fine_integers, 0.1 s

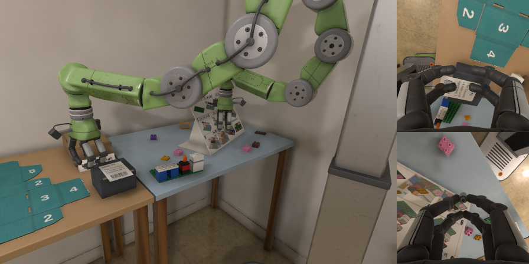R 396 -198 126, 0 0 -100, -59 81 0, 9, tips 19 -12 146, 18 14 145, -18 5 146, -18 -5 145. L 539 367 123, -1 0 -100, 100 -4 -1, 23, tips 19 19 130, 18 -20 130, -18 -19 131, -18 19 131. Base. Camera -90 700 467, 54 -77 -34, -81 -58 3
39628,-19848,12626,9745,-29831,-32,948,1856,-1164,14562,1842,1383,14528,-1842,508,14554,-1842,-483,14504,53936,36728,12304,-22589,-21795,154,2295,1853,1929,13040,1842,-1965,13022,-1842,-1895,13055,-1842,1928,13068,0,0,0

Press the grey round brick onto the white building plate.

39722,-19936,12564,9741,-29825,-76,0,1856,680,13632,1842,-1256,13209,-1842,-2053,12986,-1842,2000,12962,54040,36629,12299,-22566,-21769,144,2275,1853,1943,13043,1842,-1919,13030,-1842,-1878,13008,-1842,1935,13001,-2381,-52,646
